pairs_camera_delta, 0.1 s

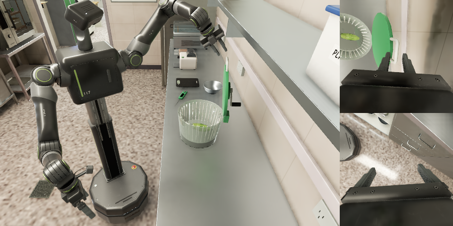R -326 365 821, 31 79 53, 53 33 -78, 110. L 263 -316 1049, 62 59 52, 78 -40 -48, 31. Camera 1888, 0 -79 -61

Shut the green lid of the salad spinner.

R: position x=+0 y=+0 z=+0 rotation rx=+0.0 ry=+0.1 rz=-0.1 | L: position x=+10 y=+8 z=+8 rotation rx=+0.5 ry=+0.3 rz=-0.3
